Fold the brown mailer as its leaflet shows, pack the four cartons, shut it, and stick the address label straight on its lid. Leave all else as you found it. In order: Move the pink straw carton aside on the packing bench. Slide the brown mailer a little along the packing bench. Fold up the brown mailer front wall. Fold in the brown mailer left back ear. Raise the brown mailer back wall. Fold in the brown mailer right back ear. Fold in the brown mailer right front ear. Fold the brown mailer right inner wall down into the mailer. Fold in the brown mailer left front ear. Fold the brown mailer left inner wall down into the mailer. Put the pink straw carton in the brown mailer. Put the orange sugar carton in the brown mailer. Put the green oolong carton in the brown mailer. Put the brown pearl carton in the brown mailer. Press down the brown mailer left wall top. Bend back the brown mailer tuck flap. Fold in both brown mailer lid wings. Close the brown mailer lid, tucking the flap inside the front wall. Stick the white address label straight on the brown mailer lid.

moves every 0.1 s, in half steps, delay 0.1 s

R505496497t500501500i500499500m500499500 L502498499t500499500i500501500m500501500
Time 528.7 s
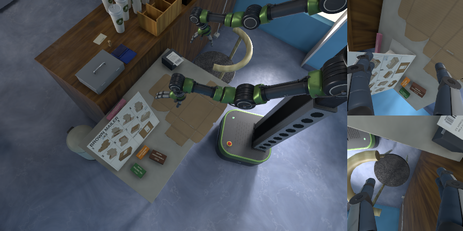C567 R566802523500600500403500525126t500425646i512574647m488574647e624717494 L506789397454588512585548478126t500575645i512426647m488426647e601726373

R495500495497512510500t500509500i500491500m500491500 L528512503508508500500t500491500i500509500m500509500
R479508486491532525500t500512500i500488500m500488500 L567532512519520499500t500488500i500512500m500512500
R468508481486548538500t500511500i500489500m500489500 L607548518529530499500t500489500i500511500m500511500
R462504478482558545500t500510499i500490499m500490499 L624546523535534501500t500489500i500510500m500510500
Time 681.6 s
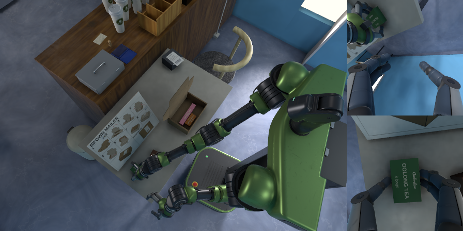C567 R461840301471593523561500579057t500462646i512536647m488537647e564766338 L486799252436576512525535410061t500540645i512461646m488461646e596788267

Rt500505500i500495500m500495500
Rt500501500i500499500m500499500
Rt500504499i500497499m500497499
Rt500508498i500494499m500495499
Rt500510498i500492499m500493499
hold
Ri500492499m500492499
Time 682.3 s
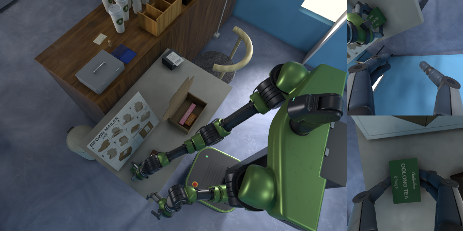C567 R461840301471593523561500579050t500466645i512533647m488534647e564766338 L486799252436576512525535410061t500540645i512461646m488461646e596788267

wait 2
R502452501
R504408501
R503374503
R511372507
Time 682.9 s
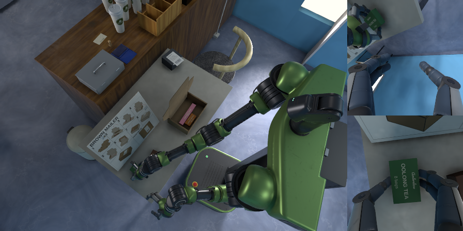C567 R461834301470593523561500579050t500466645i512533647m488533647e566767338 L486799252436576512525535410061t500540645i512461646m488461646e596788267

R520388520
R535412538
R554444562
R572468581502498501500
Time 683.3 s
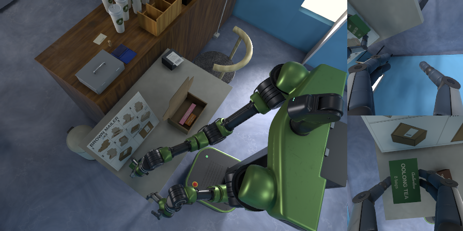C567 R464814304470593522561501579050t500466645i512533647m488533647e570771341 L486799252436576512525535410061t500540645i512461646m488461646e596788267

R585486593
R589494600
R591498601501498498500
R591500603501498498500
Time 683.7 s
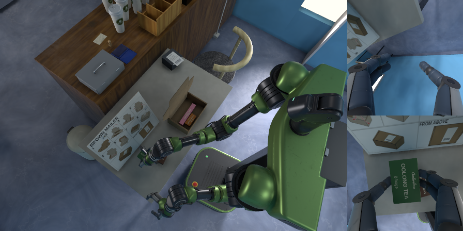C567 R477810319469593522560501580050t500466645i512533647m488533647e582781350 L486799252436576512525535410061t500540645i512461646m488461646e596788267

R593500603
R593502603
R593500603502498501500
R591500603
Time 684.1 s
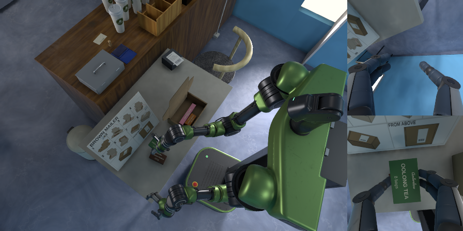C567 R492810336470593522559500580050t500466645i512533647m488533647e598787358 L486799252436576512525535410061t500540645i512461646m488461646e595788267

R591500603501498498500
R591500603501498498500
R591500601
R591500601502498501500
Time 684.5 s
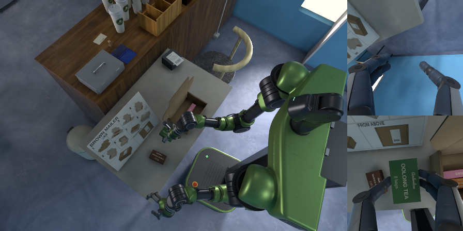C567 R508810354469593521558500581050t500466645i512533647m488533647e615790364 L486799252436576512525535410061t500540645i512461646m488461646e595788267

R591500601
R591500601501498498500
R591498601501498498500
R588502598
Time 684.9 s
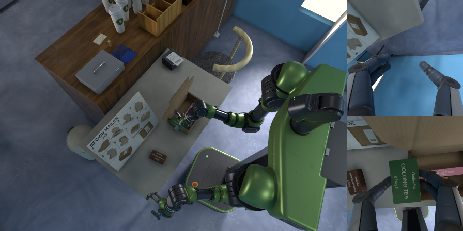C567 R523810371469593521557501582050t500466645i512533647m488533647e630790363 L486799252436576512525535410061t500540645i512461646m488461646e595788267

R574526580
R555548558502500501500
R531546533
hold
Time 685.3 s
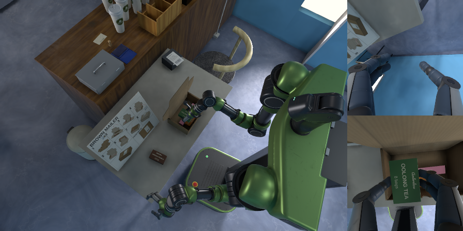C567 R536814386469593520556501583050t500466645i512533647m488533647e639789357 L487799252436576512525535410061t500540645i512461646m488461646e595788267

hold
hold
hold
hold
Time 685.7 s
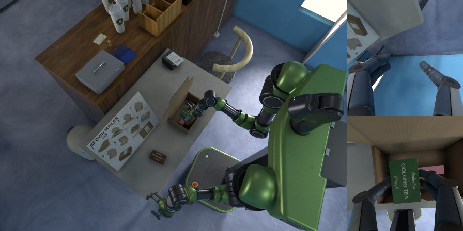C567 R538817388469593521556500583050t500466645i512533647m488533647e641788356 L486799252436576512525535410061t500540645i512461646m488461646e595788267

hold
R502528501
R502556501
R502574499
R502570499
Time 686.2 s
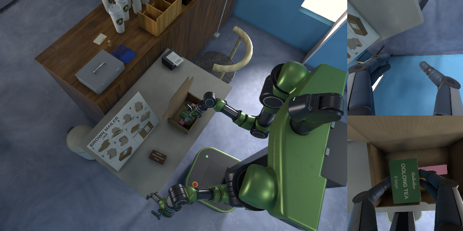C567 R538823388469593521556500583050t500466645i512533647m488533647e642788356 L487799252436576512525535410061t500540645i512461646m488461646e595788267

R502556499
R502540501t500507499i500494499m500495499
Rt500502500i500498500m500498500
R502508501t500499500i500501500m500501500
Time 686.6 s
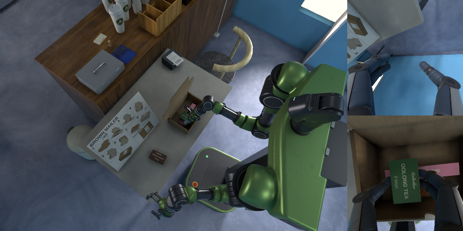C567 R538832388469593521556500583050t500466645i512533647m488533647e643788355 L487799252436576512525535410061t500540645i512461646m488461646e595788267

Rt500498500i500502500m500502500
Rt500497500i500504500m500503500
Rt500496500i500504500m500504500
Rt500497500
hold
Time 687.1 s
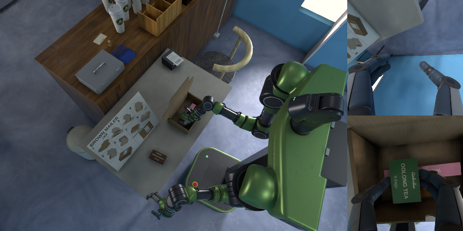C567 R538833388469593521556500583056t500462646i512537647m488536647e643788355 L487799252436576512525535410061t500540645i512461646m488461646e595788267

Rm500501500
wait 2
R500454500
R501410498t500497500i500504500m500503500
R494382492500498500500
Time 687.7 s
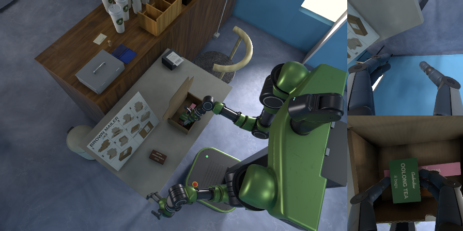C567 R538831388469593521556500583060t500461646i512538647m488538647e643788355 L487799252436576512525535410061t500540645i512461646m488461646e595788267

R489388480499498498500t500496500m500504500
R469418454497496495500t500491500i500508500m500509500
R451452429497496495500
R434478406495494495500
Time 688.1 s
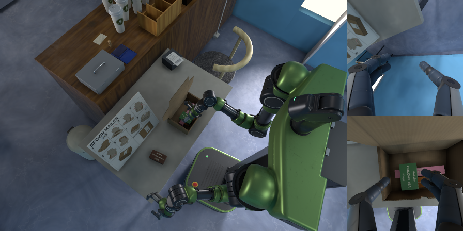C567 R536813385469593520555500583069t500456646i512543647m488543647e638789358 L487799252436576512525535410061t500540645i512461646m488461646e595788267

R426492396495494495500
R424496391496492493500
R422498388496492493500
R422498388494492492500
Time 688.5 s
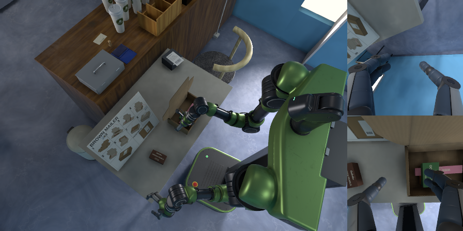C567 R524810368473595518553499585080t500450646i512548647m488549647e627790364 L487799252436576512525535410061t500540645i512461646m488461646e595788267

R424498389493492494500
R424498389493492494500
R424498389495492495500
R424498389495492495500
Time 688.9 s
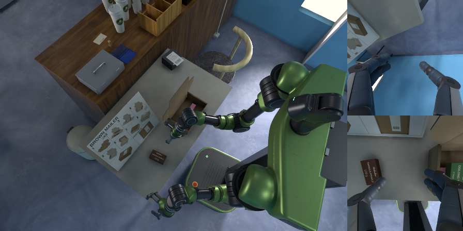C567 R510810349476596514549499587080t500450646i512548647m488549647e611790363 L486799252436576512525535410061t500540645i512461646m488461646e595788267

R425500391495492495500
R433512401495492495500
R443530419495494495500
R462566447
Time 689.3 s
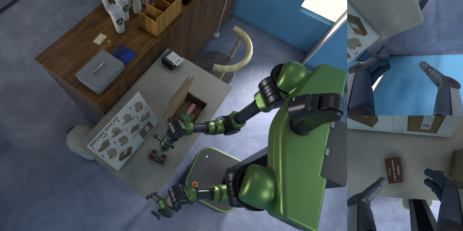C567 R497811330480597511544499590081t500450646i512548647m488549647e595786358 L486799252436576512525535410061t500540645i512461646m488461646e595788267

R482590473
R498576491
hold
hold
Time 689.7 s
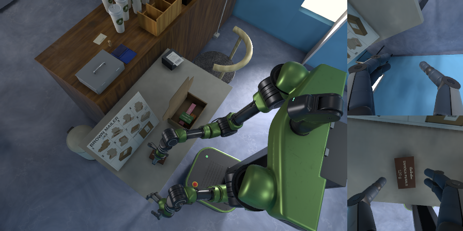C567 R491824323482598509543499590081t500450646i512548647m488549647e591785356 L486799252436576512525535410061t500540645i512461646m488461646e596788267

R502502501
hold
R502506501
R502540501
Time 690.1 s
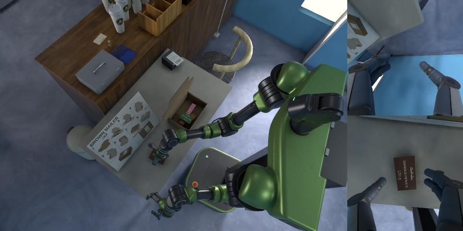C567 R491825323481598509543500590081t500450646i512548647m488549647e592785356 L486799252436576512525535410061t500540645i512461646m488461646e596788267

R502576501
R502582501
R500564500500498500500
R502534501
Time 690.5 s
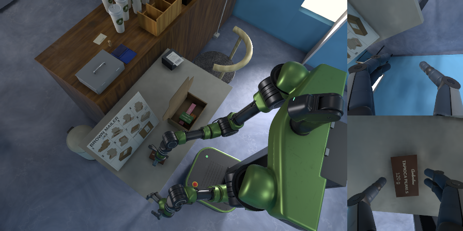C567 R491835323481598509543500590081t500450646i512548647m488549647e592785356 L486799252436576512525535410061t500540645i512461646m488461646e595788267

hold
hold
Rt500504500i500497500m500496500
Rt500505500i500496500m500495500
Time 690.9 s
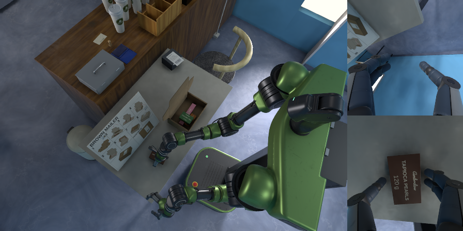C567 R491840323481598509542500591080t500450646i512548647m488549647e593785356 L486799252436576512525535410061t500540645i512461646m488461646e595788267

Rt500505500i500496500
Rt500505500i500496500m500495500
Rt500505500i500495500m500495500
Rt500505500m500495500
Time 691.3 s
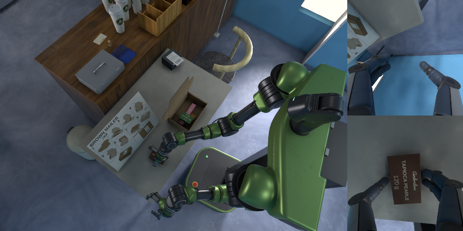C567 R491839323481598509542500591070t500456646i512544647m488543647e593785356 L486799252436576512525535410061t500540645i512461646m488461646e595788267

Rt500505500i500495500m500495500
Rt500505500i500495500m500495500
Rt500505500i500495500m500495500
Rt500505500i500495500m500495500
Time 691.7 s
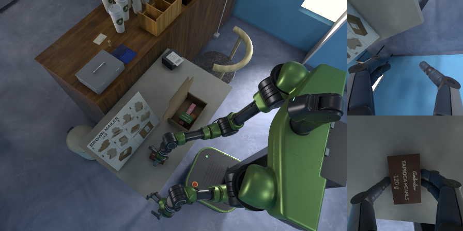C567 R491839323481598509542500591058t500462646i512538647m488538647e593785356 L486799252436576512525535410061t500540645i512461646m488461646e595788267

Rt500505500i500495500m500495500
Rt500501500i500499500m500499500
Rt500504499i500497499m500497499
Rt500508498i500495499m500494499
Rt500510498i500493499m500493499
hold
Ri500492499m500492499
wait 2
R502454501
R502410501
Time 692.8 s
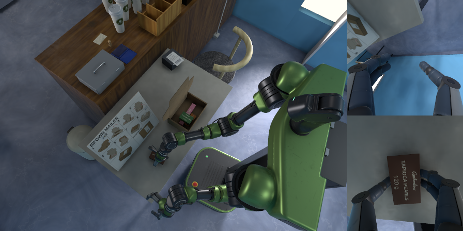C567 R491840323481598509542500591053t500465645i512535647m488535647e593785356 L486799252436576512525535410061t500540645i512461646m488461646e595788267

R501376502
R505372505
R513388520500502500500
R527410538
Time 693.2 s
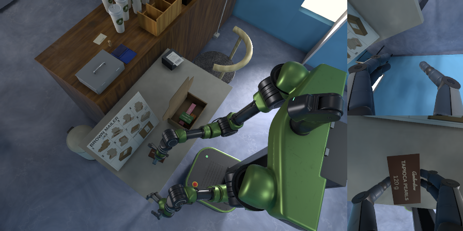C567 R491822323481598509542500591053t500465645i512535647m488535647e591785356 L486799252436576512525535410061t500540645i512461646m488461646e596788267

R545444566500504500500
R559468588500504500500
R568488601500506500500
R573494608501506498500
